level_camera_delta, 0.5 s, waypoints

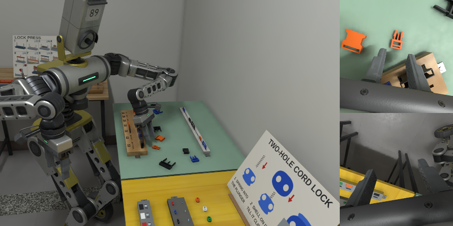R -295 568 706, 0 100 -1, -76 0 65, 70. L -42 732 1188, 36 92 -16, -42 0 -91, 34. Base. Camera 790, 3 45 89, 100 -7 0

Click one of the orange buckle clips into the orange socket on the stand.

R500500500500500500501 L516542494500500500500 B500500500
